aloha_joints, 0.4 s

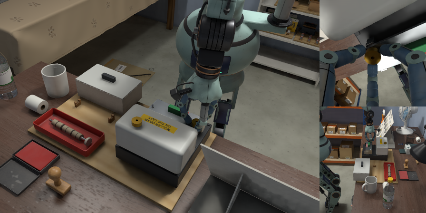R joints -4 28 119 -5 19 168, 425 24 118, 9 -1 -100, -93 -35 -8, 27, tips 0 -21 147, 19 11 147, -19 10 146. Torso joints 273. Base. Camera 997 74 648, -73 -20 -65, -30 95 5
[-0.064, 0.496, 2.081, -0.086, 0.340, 2.925, 0.19, 0.000, -0.021, 0.147, 0.019, 0.011, 0.147, -0.019, 0.010, 0.146, 0.273, 0.000, 0.000, 0.000]

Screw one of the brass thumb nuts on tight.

[-0.065, 0.489, 2.085, -0.092, 0.337, 2.800, 0.20, 0.000, -0.021, 0.146, 0.019, 0.011, 0.147, -0.019, 0.010, 0.146, 0.273, 0.000, 0.000, 0.000]
